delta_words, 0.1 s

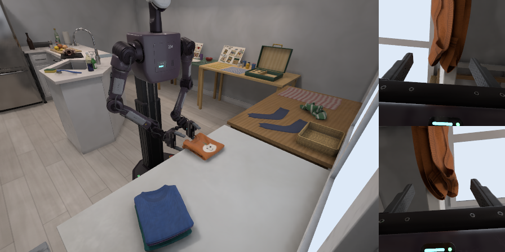R -21 683 936, 84 -1 -54, -1 -100 1, 100. L 77 684 1035, 55 -2 -83, 1 100 -1, 100. Base. Camera 691, 1 51 86, 100 -2 0

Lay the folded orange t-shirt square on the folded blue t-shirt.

R right 9 down 1 near 8 tipaway 0 L right 8 down 1 near 10 tipaway 0 B500500500
